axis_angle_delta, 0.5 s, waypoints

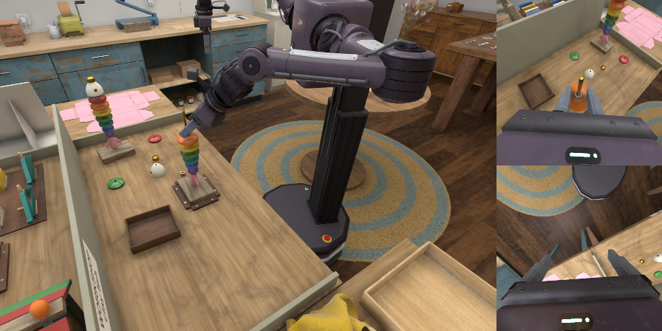R 459 -219 308, 1 -1 -100, -1 100 -1, 110. L 523 338 234, 66 -24 -71, -34 -94 0, 28. Camera 434 1018 626, -10 -78 -61, -99 12 0

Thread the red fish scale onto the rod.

right position: 0.0 0.0 0.0
left position: -4.3 0.9 1.6; rotation: -0.32 -0.95 0.04 0.4; gripper: 6.8
